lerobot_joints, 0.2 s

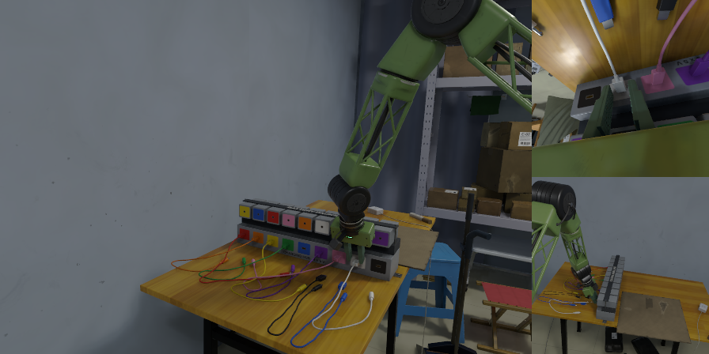R joints 9 42 117 -58 28 134, 752 -213 48, 0 -41 -91, 100 0 0, 26. Torso joints 574. Base. Camera 457 751 472, 53 -83 -18, -84 -54 1
{"j1.pos": 9.4, "j2.pos": 42.2, "j3.pos": 117.4, "j4.pos": -57.7, "j5.pos": 28.5, "j6.pos": 133.9, "grip.pos": 25, "t1.pos": 574.2, "forward.pos": 0.0, "left.pos": 0.0, "turn_left.pos": 0.0}

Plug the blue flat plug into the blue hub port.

{"j1.pos": 7.7, "j2.pos": 41.4, "j3.pos": 117.0, "j4.pos": -54.5, "j5.pos": 29.3, "j6.pos": 131.8, "grip.pos": 25, "t1.pos": 574.1, "forward.pos": 0.0, "left.pos": -0.1, "turn_left.pos": 0.0}
